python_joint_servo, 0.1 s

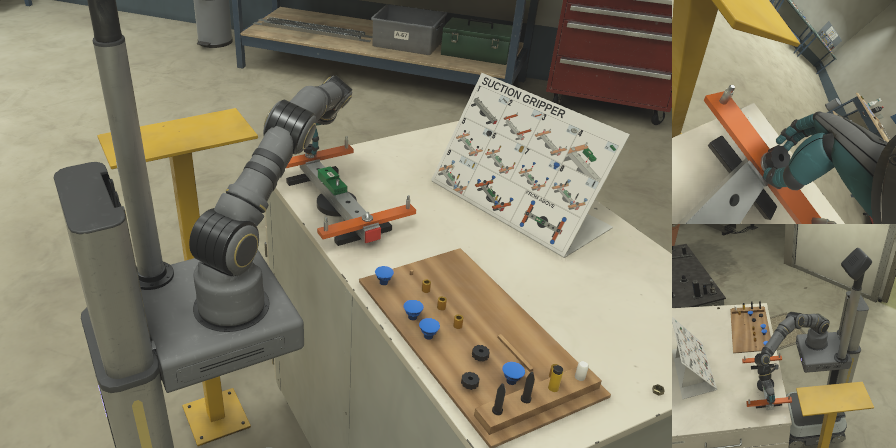R joints -31 52 21 58 17 53 -67, 425 451 984, 1 -1 -100, -17 99 -2, 34, tips 12 16 104, 20 63 105, 5 62 105. Torso joints 576. Base. Camera -215 -1050 1885, 35 74 -57, 90 -43 1
arm.servo_j([-0.532, 0.900, 0.373, 1.020, 0.297, 0.923, -1.161])
arm.gripper.move(0.034)
arm.move_thumb(0.012, 0.016, 0.104)
arm.move_index(0.020, 0.063, 0.105)
arm.move_middle(0.005, 0.062, 0.105)
torso.move(0.576)
base.move(0.000, 0.000, 0.000)

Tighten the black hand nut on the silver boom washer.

arm.servo_j([-0.544, 1.090, 0.432, 0.693, 0.255, 1.228, -1.379])
arm.gripper.move(0.025)
arm.move_thumb(0.013, 0.020, 0.104)
arm.move_index(0.020, 0.059, 0.105)
arm.move_middle(0.005, 0.058, 0.105)
